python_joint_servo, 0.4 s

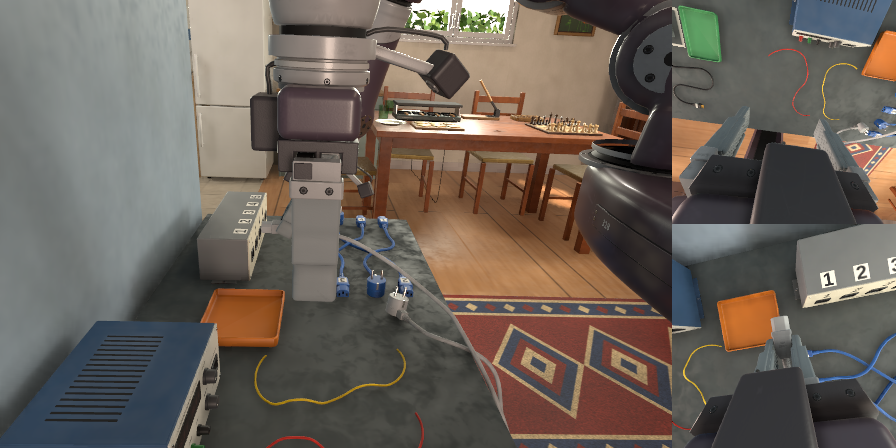R joints 41 55 6 99 -85 -17 47, 476 -458 144, 46 0 -89, 1 -100 1, 23. L joints -32 25 16 93 0 45 32, 412 -35 299, 0 0 -100, 0 -100 0, 94. Torso joints 776. Camera 407 274 444, -2 -93 -37, -100 1 4
right.servo_j([0.708, 0.963, 0.099, 1.732, -1.481, -0.302, 0.815])
right.gripper.move(0.023)
left.servo_j([-0.565, 0.437, 0.285, 1.628, 0.001, 0.790, 0.564])
left.gripper.move(0.094)
torso.move(0.776)

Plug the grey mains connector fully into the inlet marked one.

right.servo_j([0.838, 1.209, -0.085, 1.523, -1.971, -0.368, 1.202])
right.gripper.move(0.001)
left.servo_j([-0.563, 0.438, 0.285, 1.627, 0.001, 0.792, 0.563])
